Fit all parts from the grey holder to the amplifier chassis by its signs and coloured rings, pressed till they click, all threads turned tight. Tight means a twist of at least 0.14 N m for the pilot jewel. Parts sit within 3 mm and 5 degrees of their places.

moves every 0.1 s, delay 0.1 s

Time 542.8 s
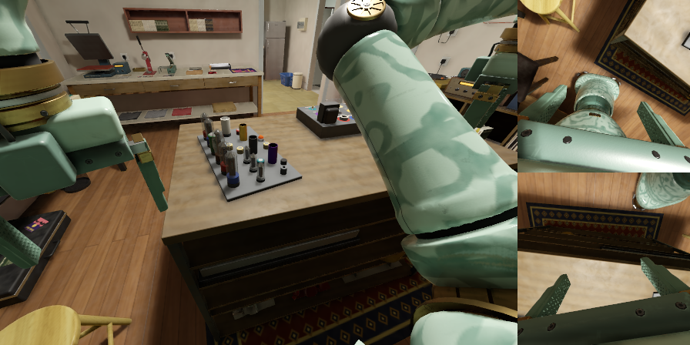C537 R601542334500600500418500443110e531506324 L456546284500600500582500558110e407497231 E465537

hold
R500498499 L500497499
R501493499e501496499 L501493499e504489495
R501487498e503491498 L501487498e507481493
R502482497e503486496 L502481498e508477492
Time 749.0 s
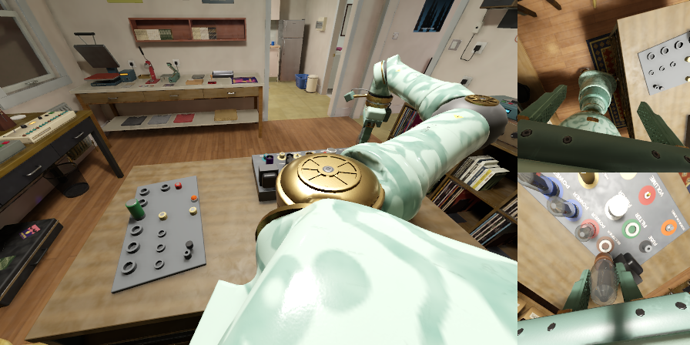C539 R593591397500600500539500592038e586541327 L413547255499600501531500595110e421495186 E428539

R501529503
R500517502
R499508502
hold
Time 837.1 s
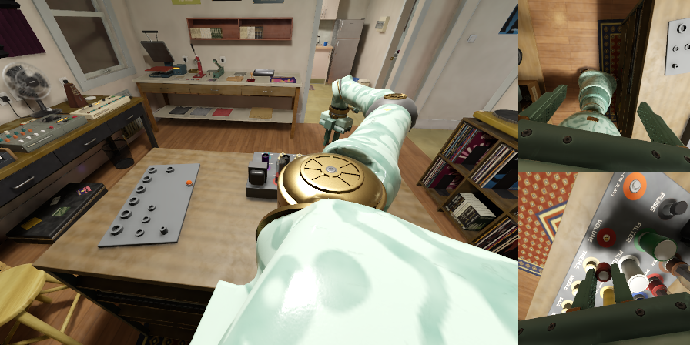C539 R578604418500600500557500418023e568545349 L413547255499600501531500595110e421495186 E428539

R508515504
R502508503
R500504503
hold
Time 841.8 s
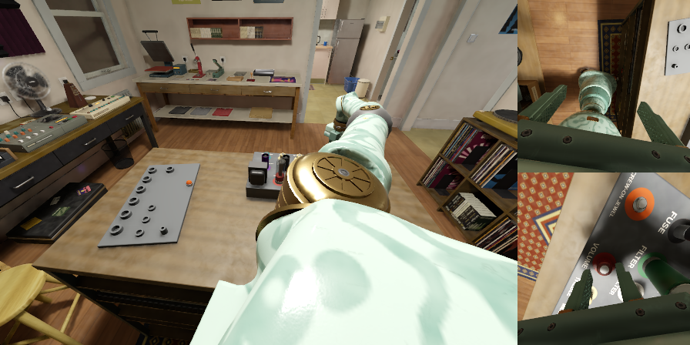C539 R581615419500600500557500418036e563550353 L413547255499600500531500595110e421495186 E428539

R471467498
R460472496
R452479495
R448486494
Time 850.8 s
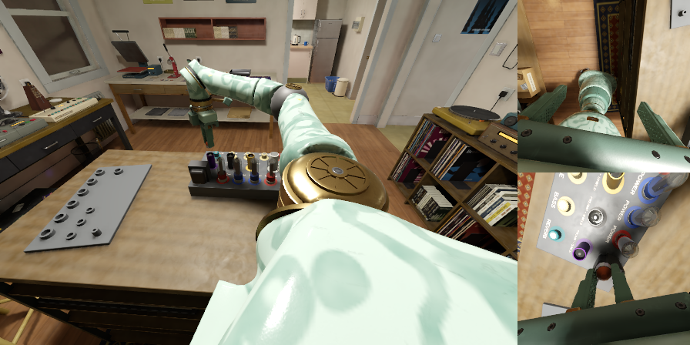C539 R457589399500600500558500419024e519543367 L413547255499600500531500595110e422495186 E428539

hold
hold
E503499
E521497
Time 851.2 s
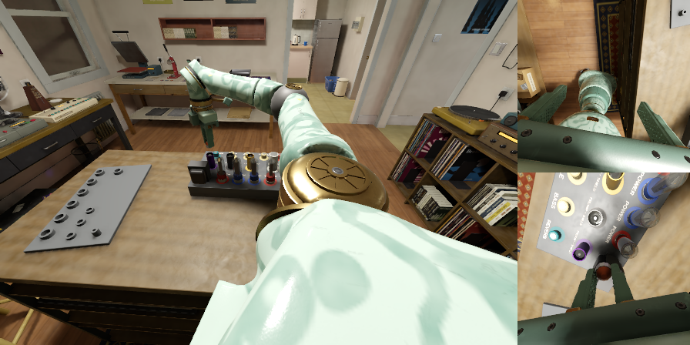C539 R457589399500600500558500419024e519543367 L413547255499600500531500595110e421495186 E428539

E550493
E577489
E588487
E575489
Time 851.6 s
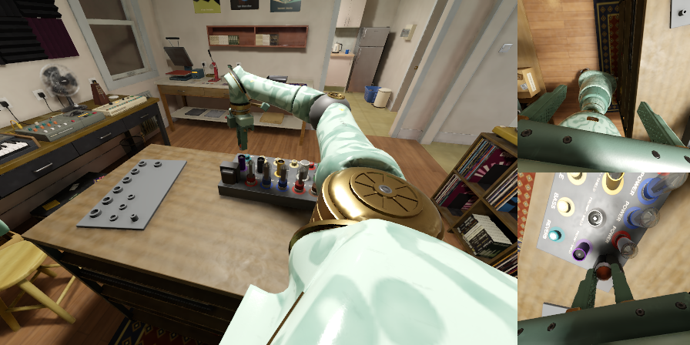C536 R505590405500600500534500406024e556544356 L424548277500600501556500583110e413496208 E444537

E547493
hold
hold
hold
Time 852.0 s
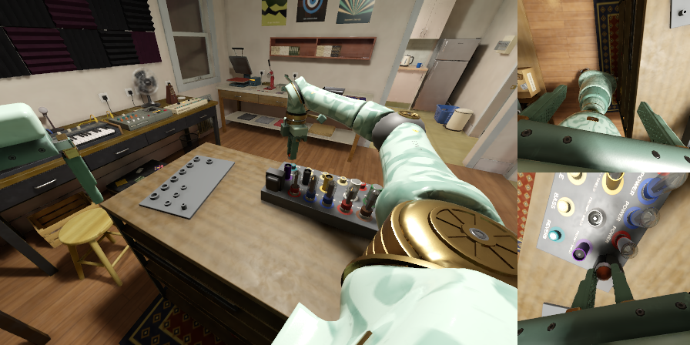C535 R533590401500600500518500402024e575544345 L432548289500600501568500573110e411496223 E453535

hold
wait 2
R511502500500494500500
R523504498500486500500
R535505496500477500500
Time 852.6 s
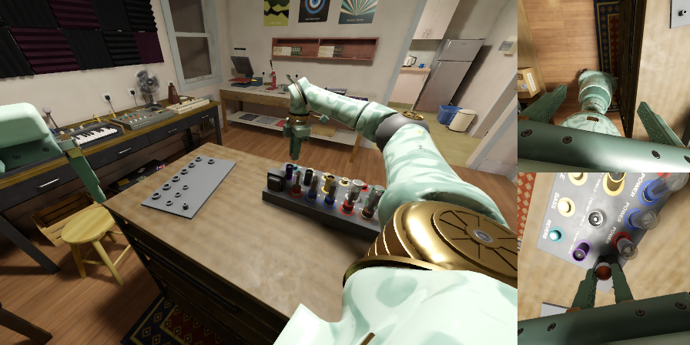C535 R537591401500600500525500403024e580544343 L433548289500600501569500573110e411496223 E453535

R544506495500470500500
R545506494499466500500
R543507494499464500500
R540506495500463500500
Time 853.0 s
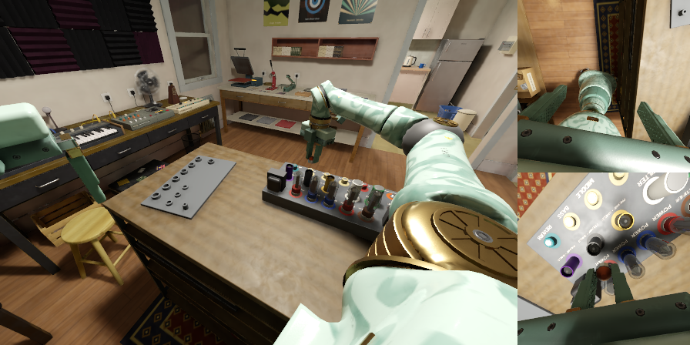C535 R555593397499600500566500425024e591545336 L433548289500600501569500573110e411496223 E453535

R539505495500463500500
R538505496500463499500
R537506496500463499500
R535506496500463500500
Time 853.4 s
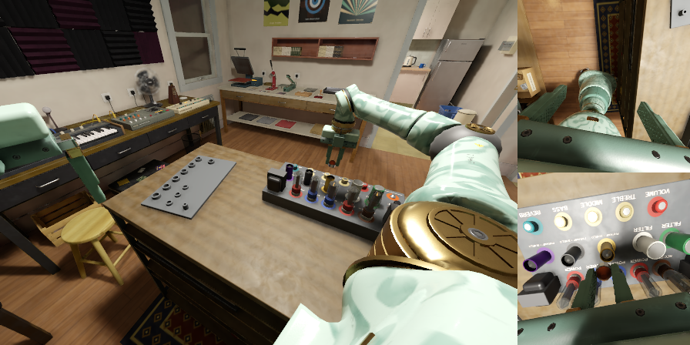C535 R572594394500600500596500472024e599545328 L433548289500600501569500573110e411496223 E453535

R535505496500463500500e516501483
R536505496499463500500
R536506496499463500500
R536507496500463500500
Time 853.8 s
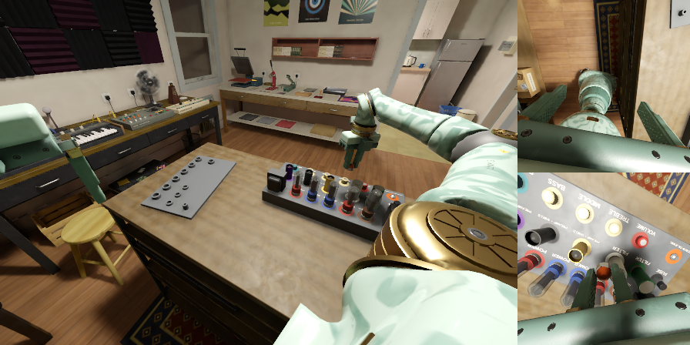C535 R588596391500600500596500528024e604544323 L432548289500600501569500573110e411496223 E453535

R536507496500463500500
R538507495500463500500e511498484
R539508495500463500500e510499485
R542510495500463500500e509498486
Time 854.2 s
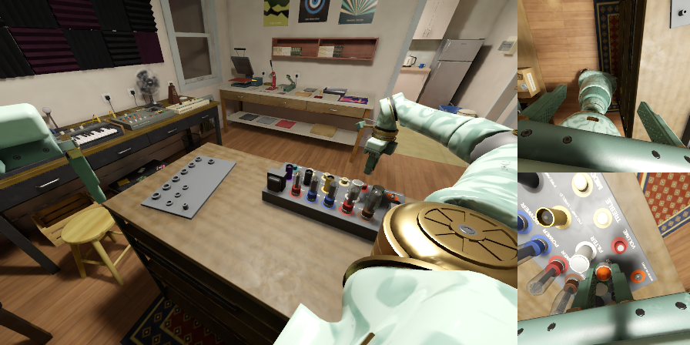C535 R605599388500600500566500575024e607543318 L433548289500600501569500573110e411496223 E453535

R544513495500463500500
R544517494500466500500
R541520495500471499500
R530521497500480499500
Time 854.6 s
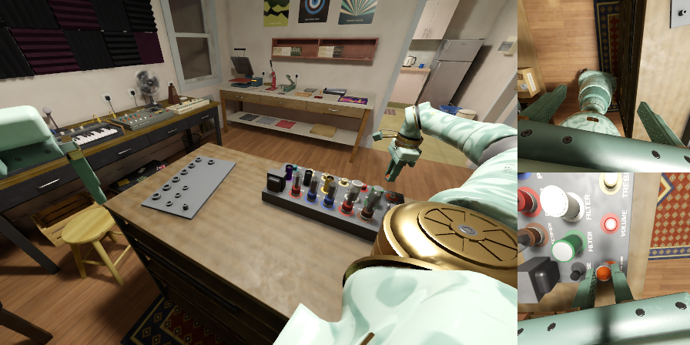C535 R623605385500600500518500598024e608544317 L432549289500600501569500573110e410497223 E453535

R517520500500489500500
R508514502500495500500
R503508502
hold
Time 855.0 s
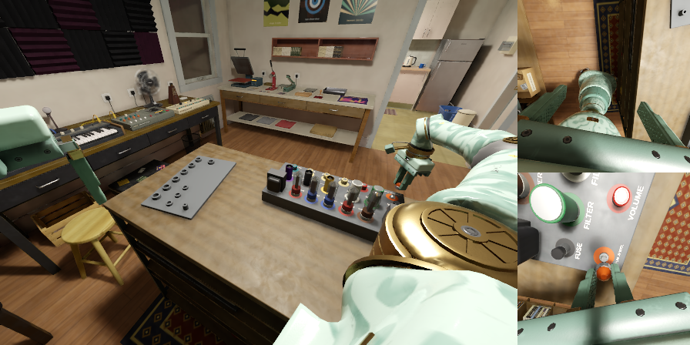C535 R630612383500600500503500600024e607546318 L432549289500600501569500573110e410497223 E453535

hold
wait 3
R501502503
hold
hold
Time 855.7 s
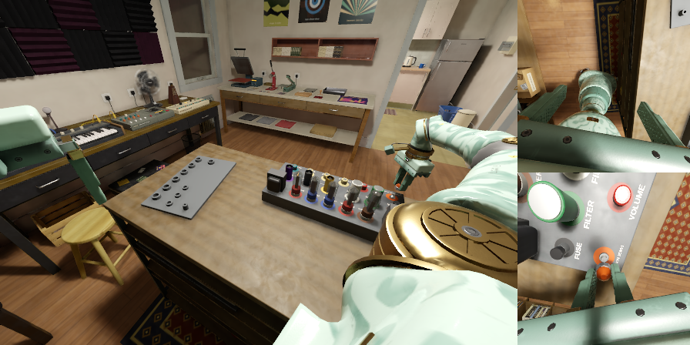C535 R630612383500600500503500600024e607546318 L432549289500600501569500573110e410497223 E453535

R499510503
R497518503e504508495
R498518503e503506495
R500515503e503502496
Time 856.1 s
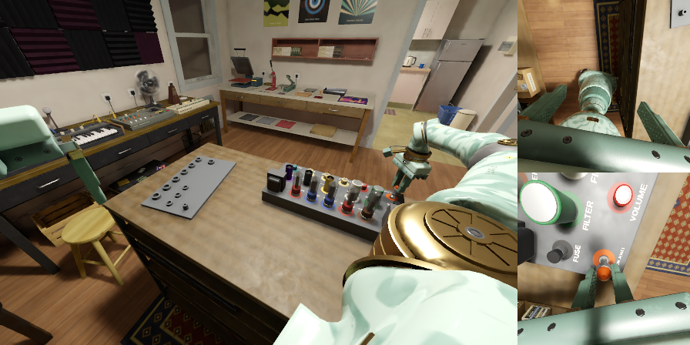C535 R629616384500600500503500600024e607548319 L432548289500600501569500573110e411497223 E453535

R501511502e504502495 L500500502
R501508502
R501507502
R501506503
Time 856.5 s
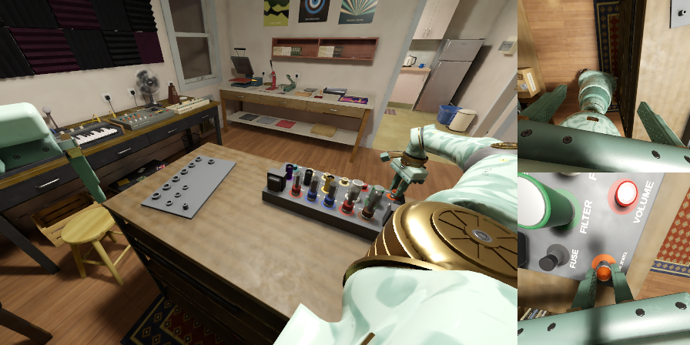C535 R629620384500600500503500600024e606549320 L433548289500600501569500573110e411496223 E453535

hold
hold
hold
hold
hold
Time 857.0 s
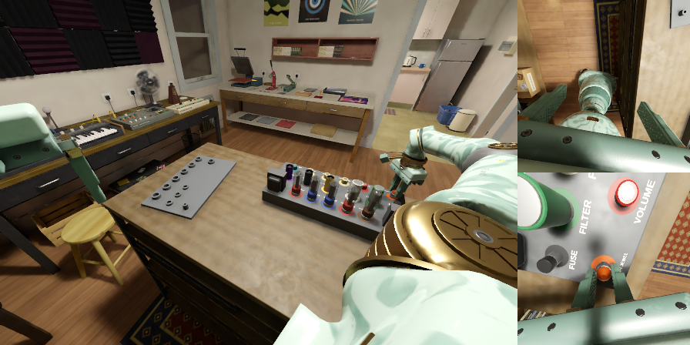C535 R629620384500600500503500600023e606549320 L433548289500600501569500573110e411496223 E453535

R501503503500523500500
R501503503500545500500
R501503503500552500500e506502493
R501503502500553500500
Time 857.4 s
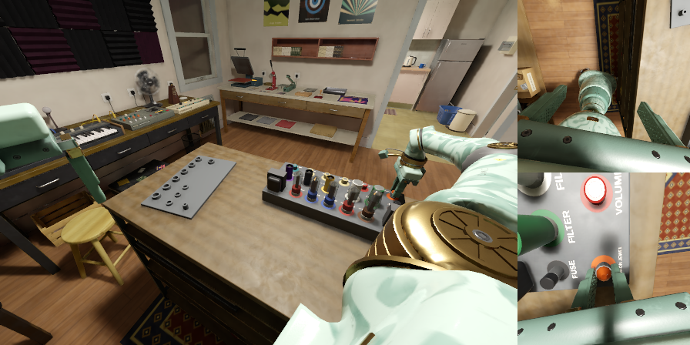C535 R629620384500600500554500584023e606550320 L433548289500600501569500573110e411496223 E453535

R501503502500553500500
R501503502500553500500
R501503502500553500500e505502493 Le496499493
R501503502500553500500
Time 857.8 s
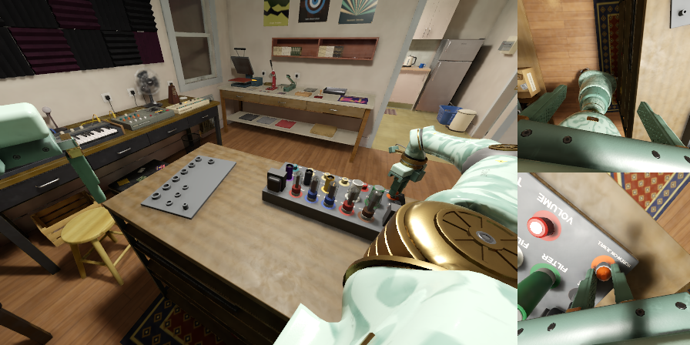C535 R629620384500600500598500518023e606550319 L433548289500600501569500573110e411496223 E453535

R501503502500553500500
R501503502500554500500e505503493 Le496499493
R501503502500554500500
R501502502500553500500
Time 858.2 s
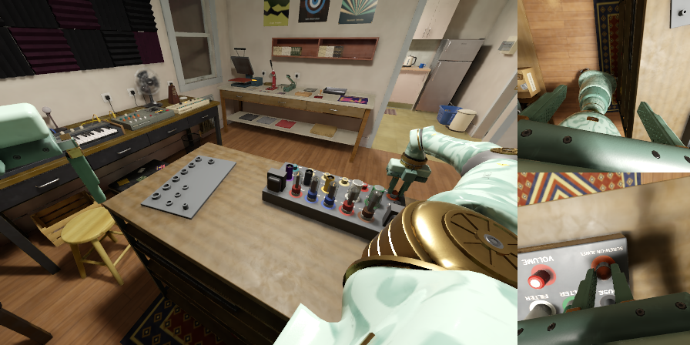C535 R629621384500600500580500440023e606551319 L433548289500600501569500573110e411496223 E453535

R501502502500553500500e505502493
R501502503500553500500
R501502503500553500500e504503494
R501502503500553500500
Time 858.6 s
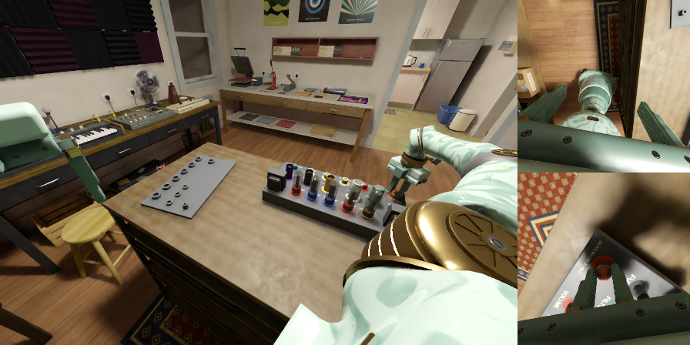C535 R629620383500600500512500401023e607552319 L433548289500600501569500573110e411496223 E453535

R501502503500553500500e504504491
R501502503500553500500
R501502503500553500500
R501502503500553499500e505503493
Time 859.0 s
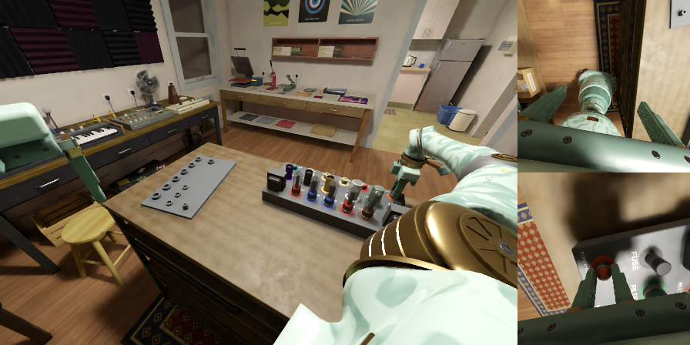C535 R629621384500600500444500417023e606554319 L433548289500600501569500573110e411496223 E453535

R501502503500553499500
R501502503500553500500e504505492
R502502503500553499500
R502501503500553499500
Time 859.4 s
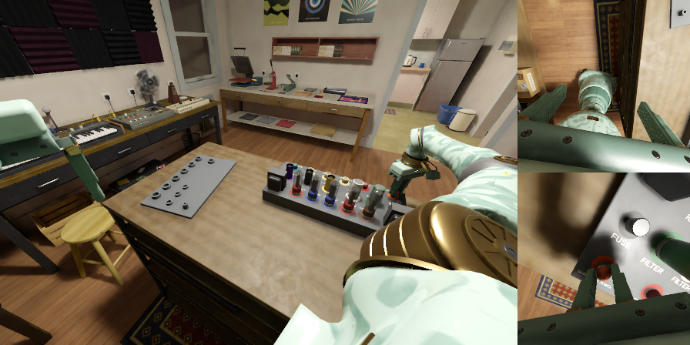C535 R629620383500600500400499494023e606555318 L433548289500600501569500573110e411496223 E453535

R502501503500554499500e504505493
R502501503500550499500
R502501503500530499500
R502501503500510499500
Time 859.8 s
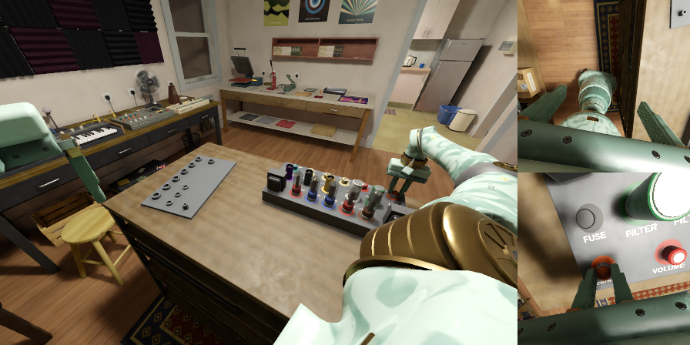C535 R629621383499600500418500557023e606558318 L433548289500600501569500573110e411496223 E453535

hold
hold
R502501503500499499511
hold
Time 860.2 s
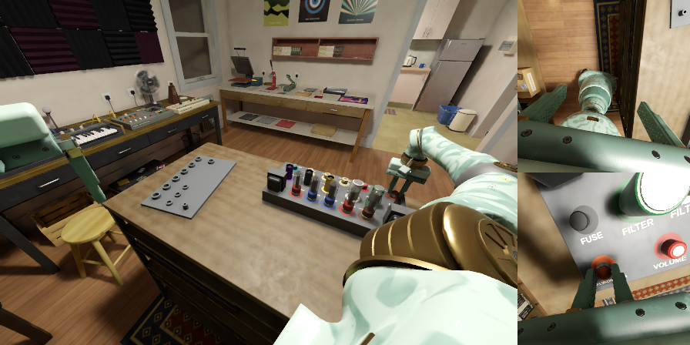C535 R629621383499600500419499559026e606558318 L433548289500600501569500573110e411496223 E453535

hold
hold
R500503503499496500500
R500503503499477500500
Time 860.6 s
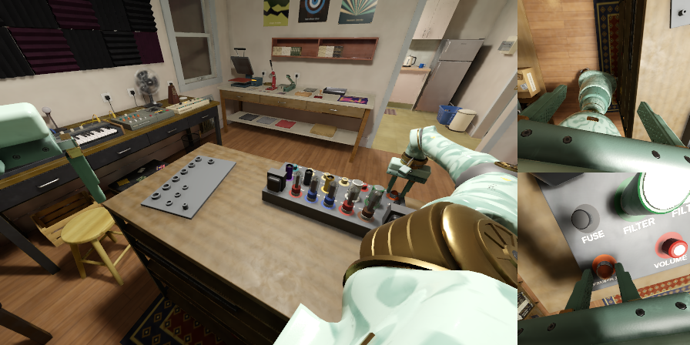C535 R629621383500600500417500556034e606557318 L433548289500600501569500573110e411496223 E453535

R501502503500457500500e505498493
R501502503500449500500
R501502503499447500500
R500502503499447500500
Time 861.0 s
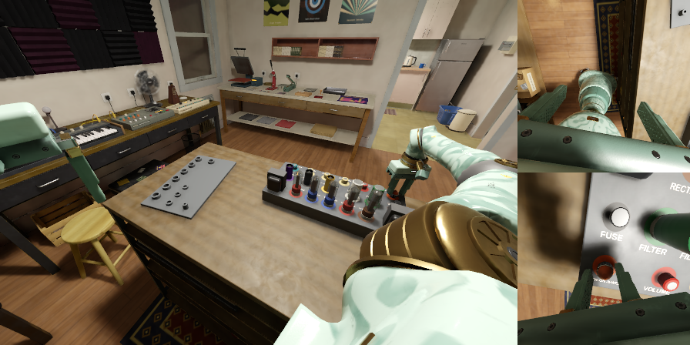C535 R629620384500600500401500487034e606555318 L433548289500600501569500573110e411496223 E453535

R500503503500447500500e505499492
R500503502500447501500
R501503502499447500500
R501503503499447500500
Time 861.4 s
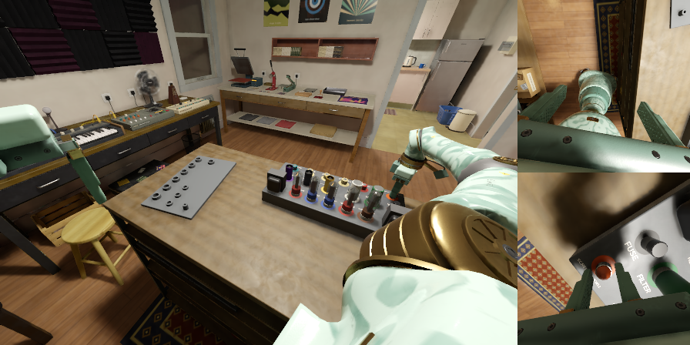C535 R629621384500600500433500426034e606555318 L432549289500600501569500573110e410497223 E453535

R500503504500447500500e505498495
R501503503500446500500e505499493
R501502502499446500500
R501502502499447500500
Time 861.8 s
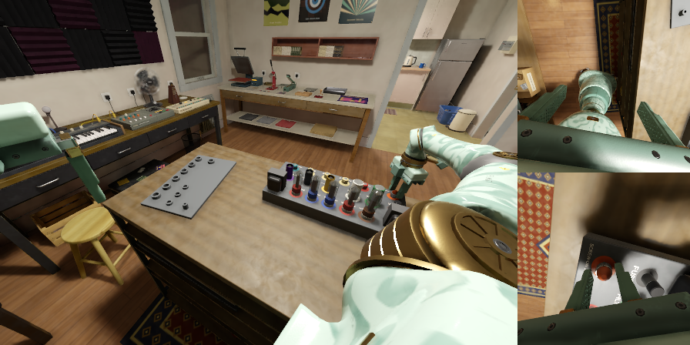C535 R629621384500600500519500402034e606553319 L433548289500600501569500573110e411496223 E453535

R501503503500447500500e505497495
R500503503500447501500
R501503503500447500500
R501502503500447500500e505497494
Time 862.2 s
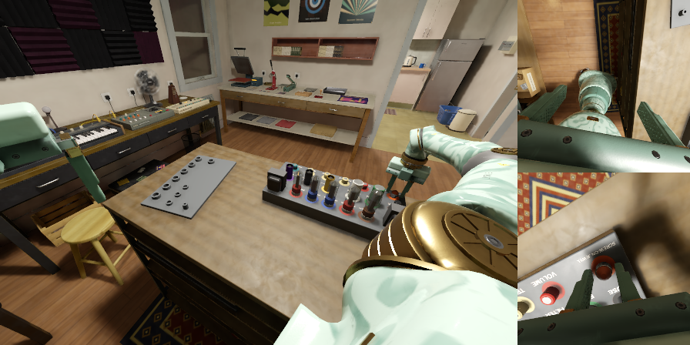C535 R629620383500600500579500439034e607551319 L433548289500600501569500573110e411496223 E453535

R501502502499447500500
R501503502499447500500
R500503503499447500500e505497495
R501502503500447501500
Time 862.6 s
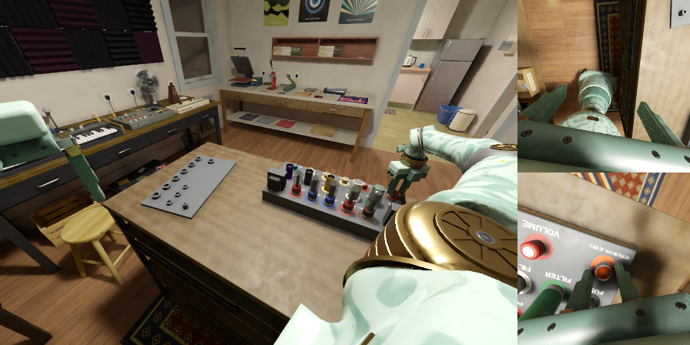C535 R629620384501600500597499525034e606550319 L433548289500600501569500573110e411496223 E453535

R501502502500447501500
R501503502499447500500e505499494
R501503503499447500500
R501503503500447501500
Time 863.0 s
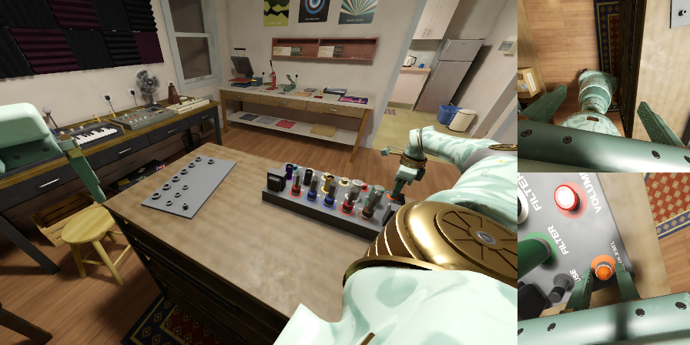C535 R629621384500600500556500583034e606550320 L433548289500600501569500573110e411496223 E453535

R501502502500447500500
R501502502500447500500e505497494
R501503503499450500500
R500503503499469500500
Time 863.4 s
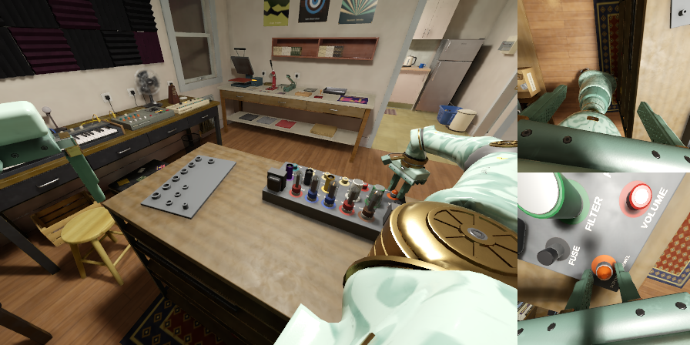C535 R630619383500600500471500596034e606547320 L433547289500600501569500573110e411496223 E453535

hold
hold
hold
R501502503500500500465
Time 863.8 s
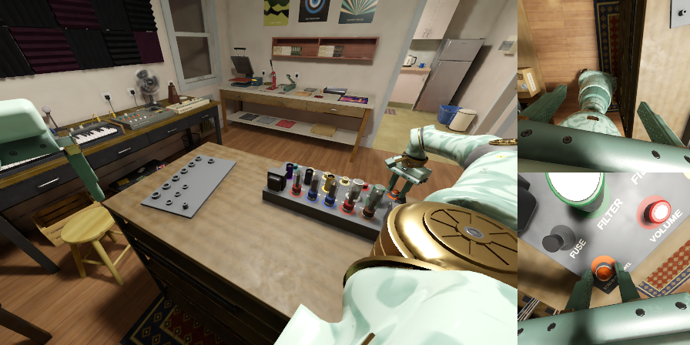C535 R629619383500600500462500593034e606547320 L433547289500600501569500573110e411496223 E453535

hold
hold
hold
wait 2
R501503502500523501500 Le492504495
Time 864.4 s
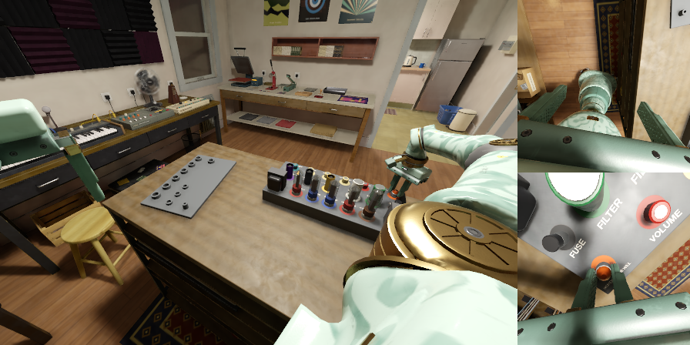C535 R630619383501600500462500593023e606547320 L433547289500600501569500573110e411496223 E453535

R501503502500545500500
R501503502500552500500
R501502503500553501500e505502493
R501502503500553500500
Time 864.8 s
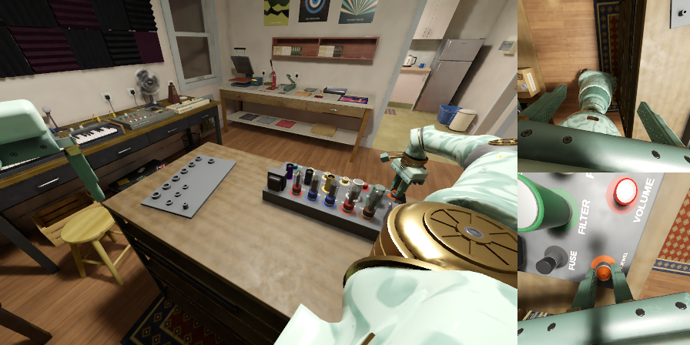C535 R630620383501600500515500599023e606547320 L433547289500600501568500573110e410497223 E453535

R501502503500553500500
R501502503500554500500
R501502503500554500500e505499491
R501502503500553500500
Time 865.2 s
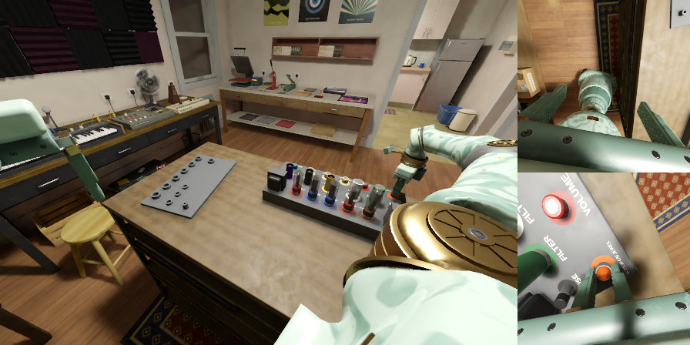C535 R630620383500600500588500548023e606548320 L433547289500600501568500573110e410497223 E453535

R501502503500553499500
R501502503500553499500e506502491
R501502503500553499500
R501502503500553499500
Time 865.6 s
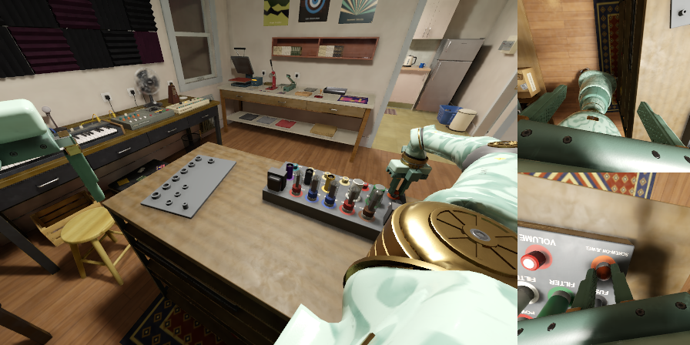C535 R629619383500600500595500469023e606549319 L433547289500600501569500573110e410497223 E453535

R501502503500553499500
R501502503500553499500e507502490
R501502503500553499500
R501502503500554499500
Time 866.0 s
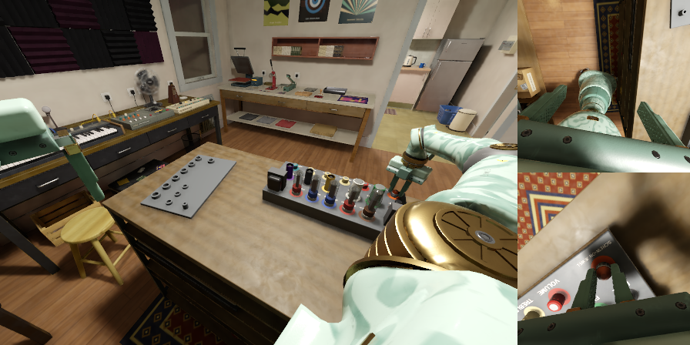C535 R629620383500600500552500414023e606550319 L433547289500600501569500573110e410497223 E453535

R501502503500553499500
R501502503499553500500e505501493
R501502503500553500500
R501502503500553500500e504503493 Le496499494
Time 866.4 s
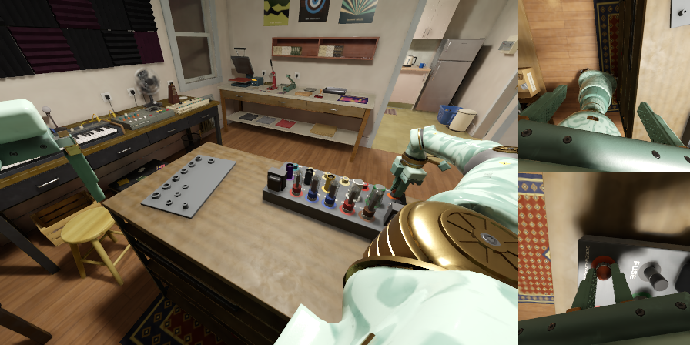C535 R630620383500600500463500407023e607551318 L433547289500600501568500573110e410497223 E453535

R501501503500553500500
R501501503500553500500
R501501503500554500500e504502494
R501501503500554500500
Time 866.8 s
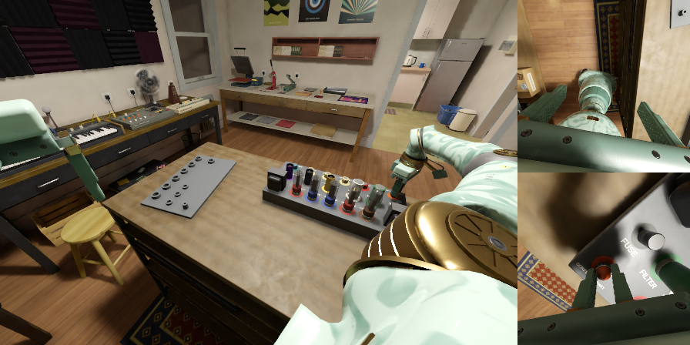C535 R629620383500600500407500463023e607552318 L433547289500600501568500573110e410497223 E453535

R501501503500552500500e504503492
R501501503500545500500
R501501503500539500500
R502501503501534500500e505508492
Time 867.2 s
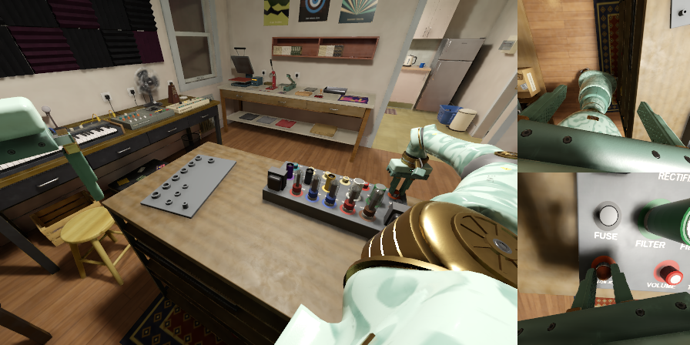C535 R630619383500600499404500529023e607553318 L433547289500600501568500573110e410497223 E453535

R502501503501520500500
hold
R501501503500501500500
hold
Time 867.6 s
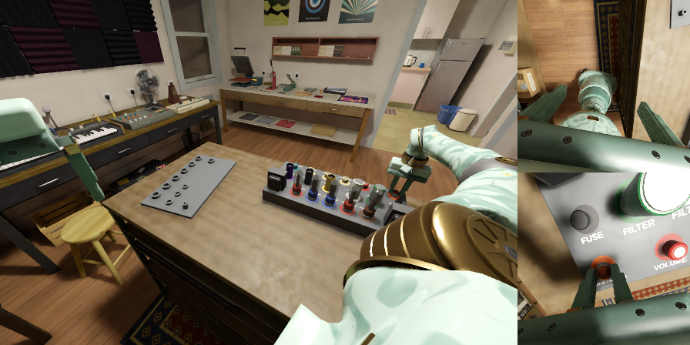C535 R630620383500600500418500558023e607555318 L433547289500600501568500573110e410497223 E453535

R501501503500499500512
hold
hold
hold
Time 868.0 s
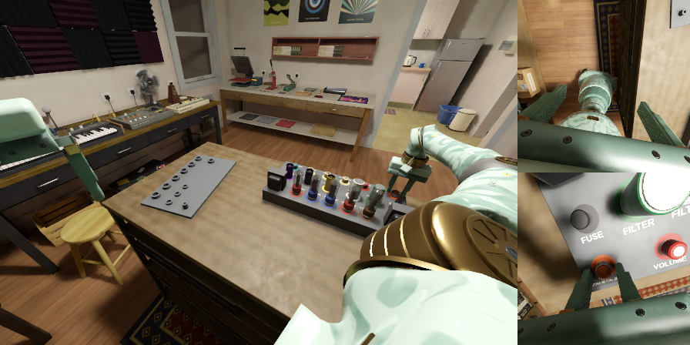C535 R630620383500600500418500558035e607555318 L433547289500600501568500573110e410497223 E453535

R501502502500496500500
R501502502500478500500e505502492
R501503503499457500500
R500503503499448500500
